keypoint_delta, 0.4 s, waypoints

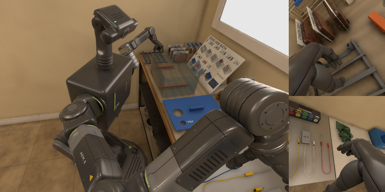R 273 355 149, 0 100 0, 95 0 -31, 96, tips 15 -12 123, 21 106 124, 4 106 125, -13 107 122, -28 104 102. L 144 653 1334, -10 99 -2, -97 -11 -20, 28, tips 15 -25 124, 24 -68 125, 6 -69 125, -10 -40 66, -22 -39 60. Base. Camera 719, 2 66 75, 100 -4 0

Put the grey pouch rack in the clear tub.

R500500500 L474491522496500498505501500t500500500i500500499m501501500r500500500l500500500
